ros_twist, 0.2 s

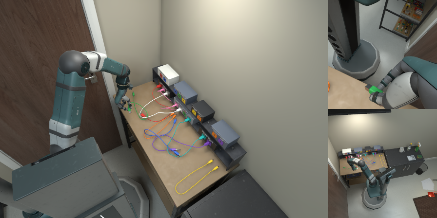R 284 -348 131, -31 -38 -87, 10 90 -43, 2, tips 20 35 124, 16 59 125, 7 45 62. Base. Camera -439 -143 977, 55 -35 -76, -51 -86 3

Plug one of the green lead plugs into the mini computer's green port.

twist: {linear: {x: -0.128, y: -0.047, z: -0.162}, angular: {x: 0.64, y: -0.08, z: 0.79}}
gripper: {position: 0.000}
thumb: {thumb_x: -0.008, thumb_y: -0.001, thumb_z: 0.001}
index: {index_x: 0.000, index_y: 0.000, index_z: 0.000}
middle: {middle_x: 0.000, middle_y: 0.000, middle_z: 0.000}
cmd_vel: {linear: {x: 0.000, y: 0.000}, angular: {z: 0.00}}
